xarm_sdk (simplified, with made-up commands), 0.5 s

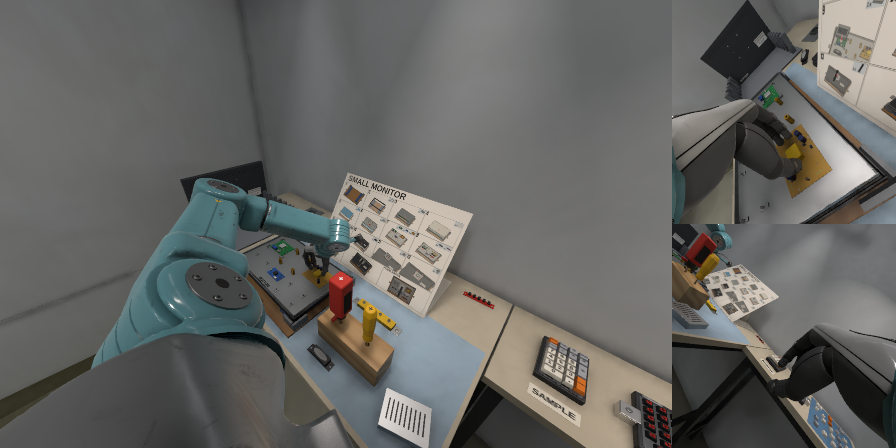R 361 -140 124, 40 41 -82, 58 58 57, 13, tips 15 27 125, 16 67 126, 6 44 74. L 343 608 62, 1 1 -100, 25 -97 -1, 34, tips 15 -22 125, 21 -72 126, 4 -71 126. Base. Head 60 32. Camera 105 78 598, 42 73 -53, 87 -50 0
right.set_servo_cartesian([360.6, -139.6, 124.2, 145.2, -0.1, 135.2])
right.set_gripper_position(119)
right.move_thumb(15.1, 26.9, 124.5)
right.move_index(15.7, 66.9, 125.6)
right.move_middle(6.3, 43.8, 74.2)
left.set_servo_cartesian([343.5, 608.2, 61.5, -179.6, -0.9, 14.5])
left.set_gripper_position(301)
left.move_thumb(14.9, -22.5, 124.5)
left.move_index(21.2, -71.7, 126.0)
left.move_middle(3.8, -71.3, 125.7)
base.move(0.0, 0.0, 0.0)
head.move(60.0, 32.1)

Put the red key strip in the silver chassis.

right.set_servo_cartesian([360.5, -139.7, 124.2, 145.2, -0.1, 135.2])
right.set_gripper_position(118)
right.move_thumb(15.2, 27.0, 124.5)
right.move_index(15.6, 66.7, 125.6)
right.move_middle(6.3, 43.9, 74.3)
left.set_servo_cartesian([343.6, 608.1, 184.8, -179.6, -0.9, 14.5])
left.set_gripper_position(192)
left.move_thumb(15.0, -29.3, 124.0)
left.move_index(21.2, -64.3, 125.5)
left.move_middle(3.9, -65.3, 125.1)
base.move(0.0, -0.1, 0.0)
